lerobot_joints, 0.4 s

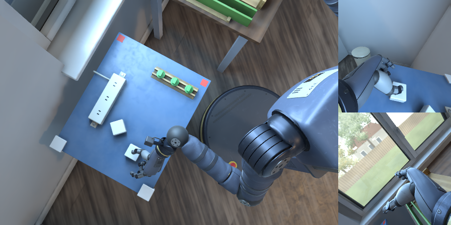R joints 4 30 -7 131 32 -36 85, 525 -138 328, 45 89 -10, 89 -44 13, 96, tips 15 -12 123, 21 106 124, 4 106 125, -13 107 122, -28 104 102. L joints -28 8 25 127 -35 -90 136, 246 547 67, 48 54 -69, 76 -64 3, 40, tips 14 -9 124, 15 -85 126, 6 -44 74, -10 -40 66, -21 -40 59. Torso joints 700. Base. Camera 228 411 1210, 8 -7 -99, -60 -80 1
{"right_j1.pos": 4.5, "right_j2.pos": 30.0, "right_j3.pos": -7.2, "right_j4.pos": 130.7, "right_j5.pos": 32.1, "right_j6.pos": -35.6, "right_j7.pos": 85.5, "right_grip.pos": 100, "right_thumb_x.pos": 14.9, "right_thumb_y.pos": -12.0, "right_thumb_z.pos": 123.1, "right_index_x.pos": 21.1, "right_index_y.pos": 105.6, "right_index_z.pos": 124.2, "right_middle_x.pos": 3.9, "right_middle_y.pos": 106.3, "right_middle_z.pos": 125.3, "right_ring_x.pos": -12.5, "right_ring_y.pos": 106.7, "right_ring_z.pos": 121.6, "right_little_x.pos": -28.2, "right_little_y.pos": 104.4, "right_little_z.pos": 102.2, "left_j1.pos": -28.4, "left_j2.pos": 8.5, "left_j3.pos": 25.2, "left_j4.pos": 126.7, "left_j5.pos": -34.7, "left_j6.pos": -89.7, "left_j7.pos": 135.6, "left_grip.pos": 41, "left_thumb_x.pos": 14.5, "left_thumb_y.pos": -9.5, "left_thumb_z.pos": 124.4, "left_index_x.pos": 14.9, "left_index_y.pos": -84.6, "left_index_z.pos": 125.6, "left_middle_x.pos": 6.1, "left_middle_y.pos": -43.6, "left_middle_z.pos": 74.3, "left_ring_x.pos": -10.2, "left_ring_y.pos": -40.1, "left_ring_z.pos": 66.1, "left_little_x.pos": -21.3, "left_little_y.pos": -39.5, "left_little_z.pos": 59.1, "t1.pos": 699.9, "forward.pos": 0.0, "left.pos": 0.0, "turn_left.pos": 0.0}

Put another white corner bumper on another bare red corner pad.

{"right_j1.pos": 4.4, "right_j2.pos": 30.0, "right_j3.pos": -7.2, "right_j4.pos": 130.7, "right_j5.pos": 32.1, "right_j6.pos": -35.6, "right_j7.pos": 85.5, "right_grip.pos": 100, "right_thumb_x.pos": 14.9, "right_thumb_y.pos": -12.0, "right_thumb_z.pos": 123.1, "right_index_x.pos": 21.1, "right_index_y.pos": 105.6, "right_index_z.pos": 124.3, "right_middle_x.pos": 3.9, "right_middle_y.pos": 106.3, "right_middle_z.pos": 125.3, "right_ring_x.pos": -12.6, "right_ring_y.pos": 106.7, "right_ring_z.pos": 121.6, "right_little_x.pos": -28.2, "right_little_y.pos": 104.3, "right_little_z.pos": 102.2, "left_j1.pos": -37.6, "left_j2.pos": 13.1, "left_j3.pos": 23.7, "left_j4.pos": 128.9, "left_j5.pos": -28.6, "left_j6.pos": -76.4, "left_j7.pos": 133.7, "left_grip.pos": 41, "left_thumb_x.pos": 14.6, "left_thumb_y.pos": -10.4, "left_thumb_z.pos": 124.4, "left_index_x.pos": 14.8, "left_index_y.pos": -84.3, "left_index_z.pos": 125.0, "left_middle_x.pos": 6.1, "left_middle_y.pos": -43.7, "left_middle_z.pos": 73.7, "left_ring_x.pos": -10.3, "left_ring_y.pos": -40.1, "left_ring_z.pos": 65.9, "left_little_x.pos": -21.1, "left_little_y.pos": -39.7, "left_little_z.pos": 58.6, "t1.pos": 700.3, "forward.pos": 0.0, "left.pos": 0.0, "turn_left.pos": 0.0}
